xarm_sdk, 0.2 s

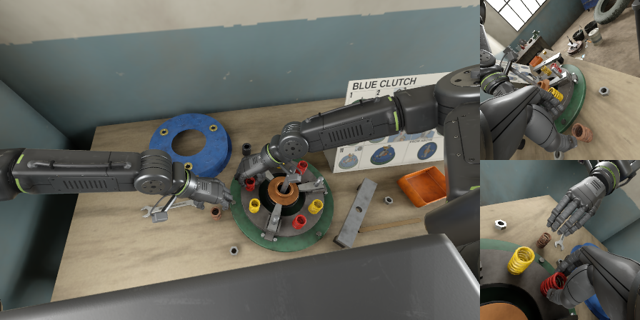R 381 -84 894, -2 1 -100, 6 100 1, 23, tips 13 21 104, 18 56 106, 4 56 105, -10 51 102, -23 53 92. L 316 29 922, 0 0 -100, 12 99 0, 46, tips 13 -10 105, 18 -68 106, 3 -69 106, -10 -67 102, -24 -70 92. Base. Camera 122 -11 1458, 52 -8 -85, -16 -99 0
right.set_servo_cartesian([381.4, -84.1, 894.1, 179.4, -1.3, 176.8])
right.set_gripper_position(241)
right.move_thumb(12.8, 20.9, 104.2)
right.move_index(17.6, 56.4, 105.5)
right.move_middle(3.6, 56.4, 104.9)
right.move_ring(-10.2, 50.9, 102.1)
right.move_little(-22.7, 52.6, 91.7)
left.set_servo_cartesian([316.4, 29.4, 922.0, 179.9, 0.2, 173.1])
left.set_gripper_position(489)
left.move_thumb(13.3, -9.7, 104.9)
left.move_index(17.9, -68.4, 105.8)
left.move_middle(3.4, -68.9, 105.8)
left.move_ring(-10.4, -67.4, 102.3)
left.move_little(-23.6, -70.0, 91.8)
base.move(0.0, 0.0, 0.0)

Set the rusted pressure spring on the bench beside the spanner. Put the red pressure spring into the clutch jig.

right.set_servo_cartesian([381.4, -84.1, 894.3, 179.5, -1.3, 176.8])
right.set_gripper_position(84)
right.move_thumb(13.9, 34.7, 100.4)
right.move_index(16.8, 46.4, 102.7)
right.move_middle(4.0, 51.6, 103.2)
right.move_ring(-10.2, 50.8, 102.1)
right.move_little(-22.7, 52.5, 91.8)
left.set_servo_cartesian([316.8, 29.4, 927.0, 179.9, 0.0, 173.1])
left.set_gripper_position(504)
left.move_thumb(13.3, -8.5, 104.9)
left.move_index(17.9, -69.2, 105.7)
left.move_middle(3.4, -69.7, 105.7)
left.move_ring(-10.4, -69.4, 102.3)
left.move_little(-23.6, -70.4, 91.7)
base.move(-0.1, 0.0, 0.0)
